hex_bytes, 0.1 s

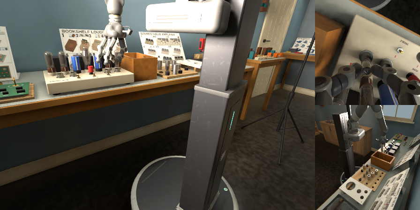R -215 137 899, -3 100 -1, -55 -3 -83, 14, tips 0 -21 175, 30 95 176, 0 16 177, -30 95 176. Base. Camera 1086, 1 41 91, 100 -4 0

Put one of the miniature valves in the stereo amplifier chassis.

7FD801821800800800FFF800800800800800800800800800800800800800800800
